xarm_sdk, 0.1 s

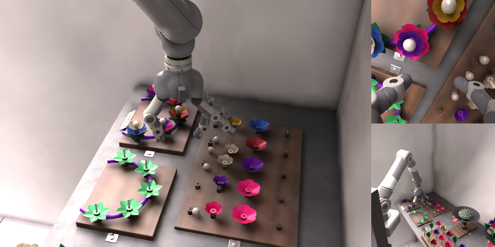R 573 -116 877, -4 -7 -100, 91 -41 -1, 68, tips 0 -47 176, 30 124 158, 0 44 178, -30 124 158. Base. Camera 125 -850 1565, 43 67 -61, 84 -54 0
arm.set_servo_cartesian([572.8, -116.0, 877.3, -179.4, 4.5, 65.9])
arm.set_gripper_position(378)
arm.move_thumb(0.0, -46.6, 175.8)
arm.move_index(30.3, 123.9, 157.8)
arm.move_middle(0.0, 44.5, 178.0)
arm.move_ring(-30.3, 123.8, 157.8)
base.move(0.0, 0.0, 0.0)

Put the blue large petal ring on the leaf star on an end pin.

arm.set_servo_cartesian([623.3, -126.5, 876.1, -180.2, 3.2, 74.9])
arm.set_gripper_position(380)
arm.move_thumb(0.0, -46.4, 175.8)
arm.move_index(30.3, 124.6, 157.0)
arm.move_ring(-30.3, 126.0, 156.3)
